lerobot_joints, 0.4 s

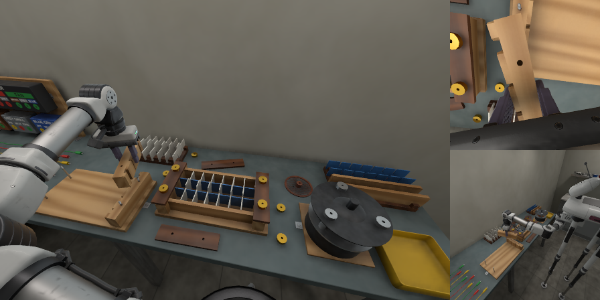R joints -90 103 82 81 79 99 -13, 625 429 1010, 0 0 -100, -35 94 0, 36. Torso joints 606. Base. Camera 254 16 1409, 77 15 -63, 19 -98 0
{"j1.pos": -89.5, "j2.pos": 102.5, "j3.pos": 82.5, "j4.pos": 80.5, "j5.pos": 78.7, "j6.pos": 99.2, "j7.pos": -13.4, "grip.pos": 32, "t1.pos": 606.1, "forward.pos": 0.0, "left.pos": 0.0, "turn_left.pos": 0.0}

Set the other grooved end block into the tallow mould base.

{"j1.pos": -90.0, "j2.pos": 101.8, "j3.pos": 83.8, "j4.pos": 64.7, "j5.pos": 82.0, "j6.pos": 100.5, "j7.pos": 15.0, "grip.pos": 23, "t1.pos": 606.1, "forward.pos": 0.0, "left.pos": 0.1, "turn_left.pos": 0.0}
